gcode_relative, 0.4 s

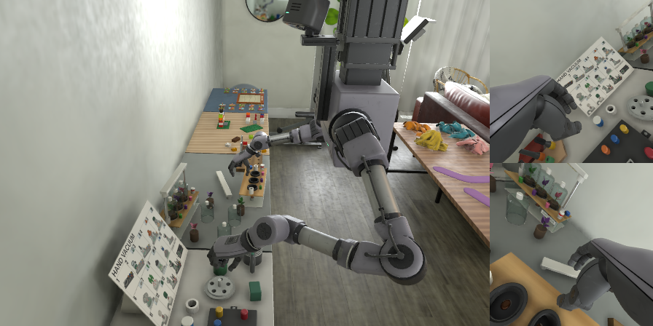R 405 -552 126, -1 -1 -100, 100 4 -1, 59, tips 15 10 125, 24 83 125, 5 83 125, -11 40 66, -27 38 59. L 399 350 322, 16 -5 -99, -95 25 -17, 23, tips 15 -28 124, 22 -66 125, 5 -66 125, -11 -40 66, -27 -38 60. Base. Camera 310 1169 1092, 4 -89 -46, -100 -5 1

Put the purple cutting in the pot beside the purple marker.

T1 G91 G1 X72.1 Y71.4 Z6.7 A0.4 B0.0 C-28.9 S45.8
T1 M100 (thumb) 0.0 3.0 0.0
T1 M100 (index) -0.4 -4.0 0.0
T1 M100 (middle) 0.0 -4.2 0.0
T2 G91 G1 X0.0 Y0.0 Z0.0 A0.0 B0.0 C0.0 S23.6
